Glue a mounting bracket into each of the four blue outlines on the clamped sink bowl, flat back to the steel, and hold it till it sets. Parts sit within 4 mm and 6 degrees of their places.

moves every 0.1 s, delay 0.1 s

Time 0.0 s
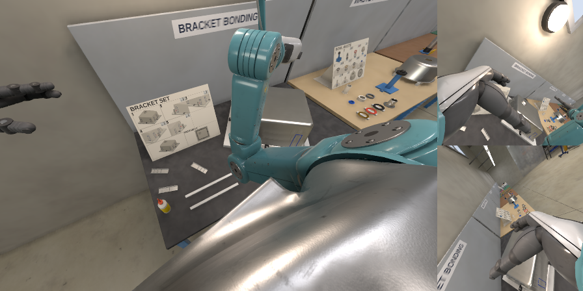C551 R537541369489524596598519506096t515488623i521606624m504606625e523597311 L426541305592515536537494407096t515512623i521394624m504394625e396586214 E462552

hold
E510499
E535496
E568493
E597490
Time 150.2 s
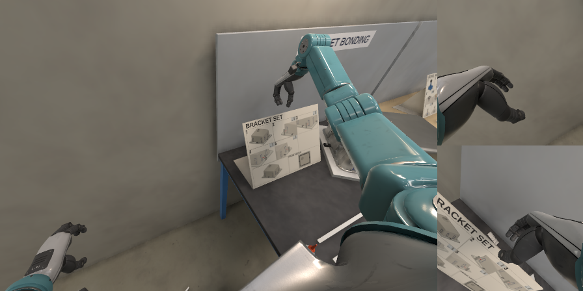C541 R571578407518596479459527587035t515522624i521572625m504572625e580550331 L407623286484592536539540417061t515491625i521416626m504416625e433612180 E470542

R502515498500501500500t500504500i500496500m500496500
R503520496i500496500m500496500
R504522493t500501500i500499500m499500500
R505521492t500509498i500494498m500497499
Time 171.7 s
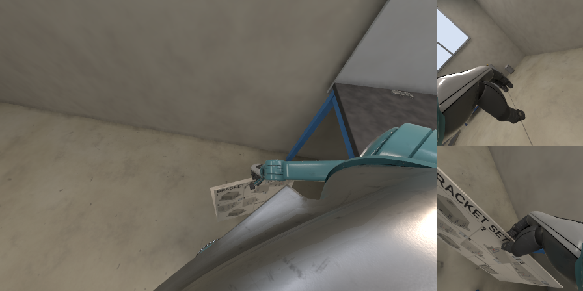C554 R547675321514596475478527594000t517540624i523551625m504552625e606585289 L370623221463592515583539460061t515491625i521416626m504416625e461601156 E465555

R500521500e499521500 L500522500e501518502
R500522500e499522500 L500523500e502518502
R500523499e499522500 L500524500e502518502
R500521500t501526488i497482491e499521500 L500522500e501517501
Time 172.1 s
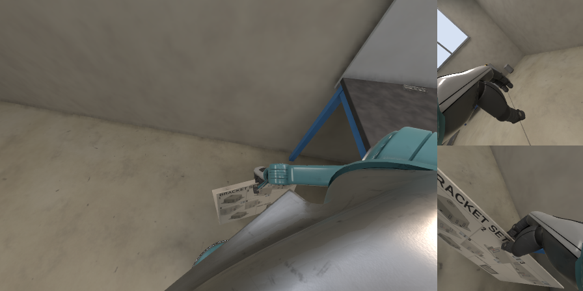C554 R550675317514596475478527594000t517540624i523551625m504552625e609585285 L373623217464592515583539460061t515491625i521416626m504416625e465599153 E465555

R499520500e499520500 L500521500e501517501
R500521500e498521500 L500522500500500499500e501517502
R500522500i499484493e498521499 L500523500e502516502
R500520500e499519500 L500521500e502515502
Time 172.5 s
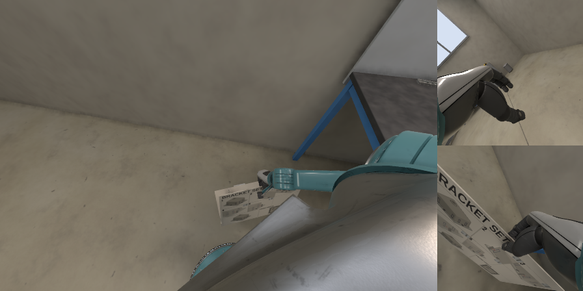C554 R553674312514596475478527594000t515540624i520552625m504552625e611583280 L376623213464592515583539460061t515491625i521416626m504416625e469596149 E465555

R500519500i498482491e499519500 L500520500e502515502
R500520500i493480489e499519499 L500520500e502515502
R500520500i495482490e498519499 L500521500e502514502
R500519500t505526488i499485493e498518499 L500520499e502513502
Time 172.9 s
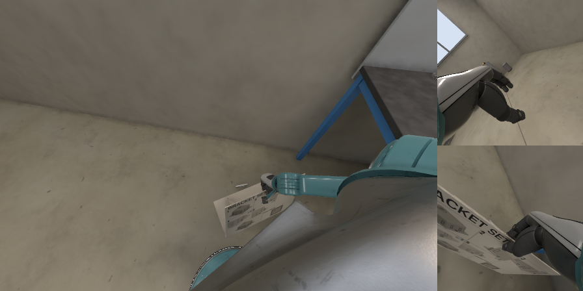C554 R556674308514596475478527594000t513540624i521550625m504554625e613582276 L379622208464592515583539460061t515491625i521416626m504416625e472593146 E465555

R500520500e498519498 L500521499e502513502
R500520500t507526488i501487494e498520497 L500521500e502513502
R500519500i503488495e498519497 L499519501e502513502
R500518500i501486494e498518497 L500519500e502512503
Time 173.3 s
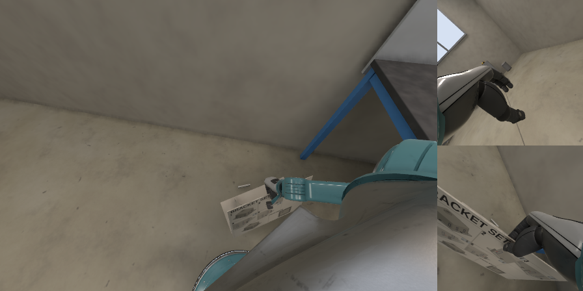C554 R559673304514596475478527594000t513540624i520552625m504553625e616581270 L382621204464592515583539460061t515491625i521416626m504416625e476589143 E465555

R500519500i498483492e497519496 L500520500e503512503
R500519500i500484492e497519495 L500519500e503512503
R499517500e498518494 L500517500501500501500e502511502
R499513501i497482491e499516495 L500513500e501509500
